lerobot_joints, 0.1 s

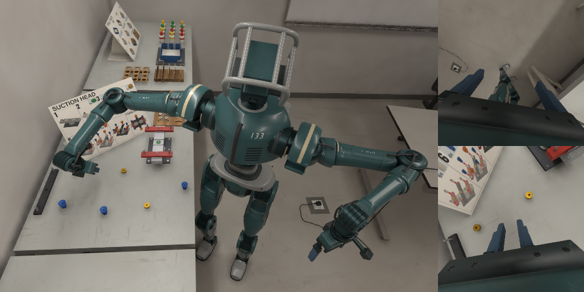R joints 66 77 -84 76 -98 102 -13, 310 -572 969, -52 -11 -85, -22 98 1, 26. L joints 65 106 -64 134 -84 86 -100, 262 402 1090, 0 0 -100, 77 -64 0, 110. Torso joints 505. Base. Camera 802 202 1970, -64 -26 -72, -44 89 7
{"right_j1.pos": 65.6, "right_j2.pos": 76.6, "right_j3.pos": -84.3, "right_j4.pos": 76.2, "right_j5.pos": -98.0, "right_j6.pos": 102.3, "right_j7.pos": -12.9, "right_grip.pos": 24, "left_j1.pos": 64.6, "left_j2.pos": 106.3, "left_j3.pos": -64.5, "left_j4.pos": 134.4, "left_j5.pos": -84.5, "left_j6.pos": 85.6, "left_j7.pos": -100.5, "left_grip.pos": 100, "t1.pos": 504.8, "forward.pos": 0.0, "left.pos": 0.0, "turn_left.pos": 0.0}

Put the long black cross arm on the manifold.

{"right_j1.pos": 66.3, "right_j2.pos": 74.3, "right_j3.pos": -85.2, "right_j4.pos": 76.9, "right_j5.pos": -106.9, "right_j6.pos": 99.8, "right_j7.pos": -26.8, "right_grip.pos": 24, "left_j1.pos": 64.6, "left_j2.pos": 106.4, "left_j3.pos": -64.5, "left_j4.pos": 134.4, "left_j5.pos": -84.5, "left_j6.pos": 85.6, "left_j7.pos": -100.5, "left_grip.pos": 100, "t1.pos": 504.8, "forward.pos": 0.0, "left.pos": 0.0, "turn_left.pos": 0.0}
